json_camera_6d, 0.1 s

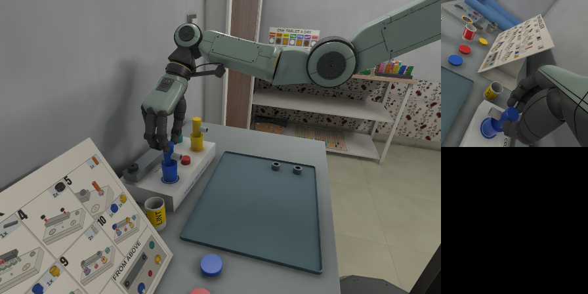R -133 -13 675, -7 88 47, -47 39 -79, 26, tips 20 35 148, 31 80 149, 8 79 150, -13 52 68. Base. Camera 1291, 4 -87 -49
{"arm": {"position": [-0.133, -0.013, 0.675], "rotation": [0.879, 0.276, -0.389, -0.473, 0.388, -0.791], "gripper": 0.026, "thumb": [0.020, 0.035, 0.148], "index": [0.031, 0.080, 0.149], "middle": [0.008, 0.079, 0.150], "ring": [-0.013, 0.052, 0.068]}, "base": [0.000, 0.000, 0.000]}

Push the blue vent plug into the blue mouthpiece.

{"arm": {"position": [-0.133, -0.019, 0.672], "rotation": [0.878, 0.271, -0.395, -0.476, 0.395, -0.786], "gripper": 0.038, "thumb": [0.020, 0.030, 0.148], "index": [0.031, 0.086, 0.149], "middle": [0.008, 0.085, 0.150], "ring": [-0.013, 0.049, 0.074]}, "base": [0.000, 0.000, 0.000]}
